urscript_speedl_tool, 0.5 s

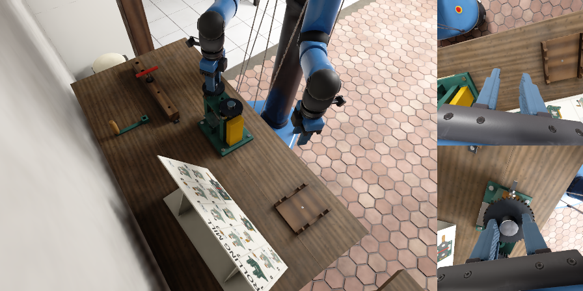R -27 670 678, 0 100 1, 42 0 91, 38. L 247 689 462, 0 100 0, 15 0 -99, 33. Base. Camera 880, -1 85 53, 100 1 0

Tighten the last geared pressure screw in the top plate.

speedl(in_tool([0.000, 0.000, 0.001, 0.01, -0.01, -2.14]), a=5) # right
rq_move(152) # right
speedl(in_tool([0.000, 0.000, 0.000, 0.00, 0.00, 0.00]), a=5) # left
rq_move(168) # left
set_base([0.000, 0.000, 0.000])
